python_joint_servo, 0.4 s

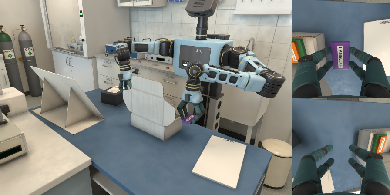R joints 91 60 -90 111 99 -82 -40, 449 -196 999, 0 20 -98, 0 98 20, 34, tips 19 -26 131, 19 25 131, -19 25 131, -19 -25 131. L joints 71 50 -68 111 81 -102 -30, 445 191 986, -1 1 -100, -3 100 1, 37, tips 19 24 131, 19 -29 132, -19 -27 131, -19 25 131. Torso joints 718. Base. Camera 1176 582 1407, -69 -62 -38, -67 74 1
right.servo_j([1.593, 1.046, -1.570, 1.933, 1.720, -1.426, -0.691])
right.gripper.move(0.034)
right.move_thumb(0.019, -0.026, 0.131)
right.move_index(0.019, 0.025, 0.131)
right.move_middle(-0.019, 0.025, 0.131)
right.move_ring(-0.019, -0.025, 0.131)
left.servo_j([1.247, 0.865, -1.192, 1.932, 1.416, -1.774, -0.525])
left.gripper.move(0.037)
left.move_thumb(0.019, 0.024, 0.131)
left.move_index(0.019, -0.029, 0.132)
left.move_middle(-0.019, -0.027, 0.131)
left.move_ring(-0.019, 0.025, 0.131)
torso.move(0.718)
base.move(0.000, 0.000, 0.000)

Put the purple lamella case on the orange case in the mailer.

right.servo_j([1.593, 1.048, -1.569, 1.934, 1.721, -1.426, -0.692])
right.move_thumb(0.019, -0.025, 0.132)
right.move_middle(-0.019, 0.026, 0.131)
right.move_ring(-0.019, -0.026, 0.131)
left.servo_j([1.310, 0.425, -1.262, 1.647, 1.340, -1.783, -0.403])
left.gripper.move(0.022)
left.move_thumb(0.019, 0.013, 0.128)
left.move_index(0.019, -0.010, 0.127)
left.move_middle(-0.019, -0.009, 0.126)
left.move_ring(-0.019, 0.008, 0.126)
